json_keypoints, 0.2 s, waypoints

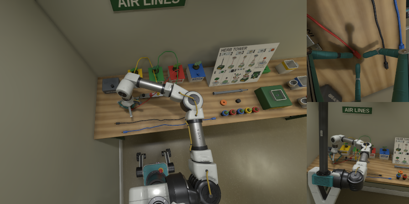R 586 135 12, -10 9 -99, -61 78 14, 32, tips 0 -22 168, 19 11 167, -19 11 168. Base. Camera 315 -10 848, 35 -4 -93, -12 -99 0
{"arm": {"points": [598.3, 124.1, 131.0, 601.6, 115.1, 8.6, 570.3, 155.7, 15.8], "thumb": [0.0, -22.3, 167.7], "index": [19.4, 11.3, 167.3], "middle": [-19.2, 11.0, 167.7]}, "base": [0.0, 0.0, 0.000]}

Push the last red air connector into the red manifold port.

{"arm": {"points": [602.6, 121.5, 105.9, 606.1, 112.3, -16.5, 574.6, 153.2, -9.4], "index": [20.0, 10.9, 167.2], "middle": [-19.1, 11.0, 167.8]}, "base": [0.1, 0.0, 0.000]}
